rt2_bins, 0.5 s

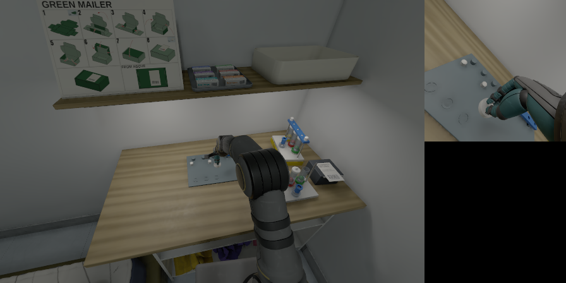R 586 67 103, -9 0 -100, 99 7 -9, 2, tips 11 30 105, 19 45 106, 3 45 105. Base. Camera 25 150 711, 76 -8 -64, -10 -99 0

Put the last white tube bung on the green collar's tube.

0 106 41 150 127 128 86 255 129 128 128 128 128 128 128 128 128 128 128 128
